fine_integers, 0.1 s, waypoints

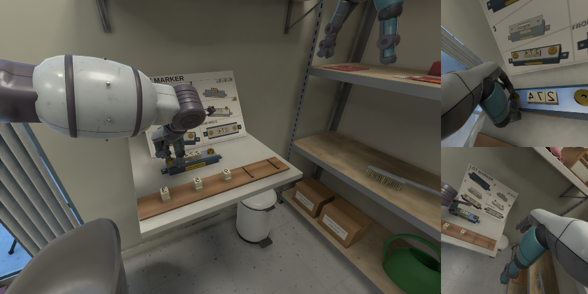R 593 -407 371, 0 0 -100, 100 0 0, 119, tips 21 -14 152, 30 130 154, 6 130 155. L 810 -21 30, 0 1 -100, -79 -61 0, 8, tips 24 -37 133, 27 -76 135, 9 -55 79. Camera 265 -27 398, 82 -26 -51, -30 -96 0
59283,-40700,37149,22221,22198,12,11900,2128,-1356,15192,2995,12956,15361,573,13025,15452,80973,-2093,2993,-28146,13851,36,842,2373,-3661,13271,2700,-7570,13492,872,-5516,7911

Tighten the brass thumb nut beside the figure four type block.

59301,-40735,37132,22218,22199,5,11900,2124,-1353,15192,2996,12954,15362,572,13023,15453,81023,-2091,2977,-27498,15248,8,0,2442,-4163,13060,2759,-6952,13173,873,-5531,7817
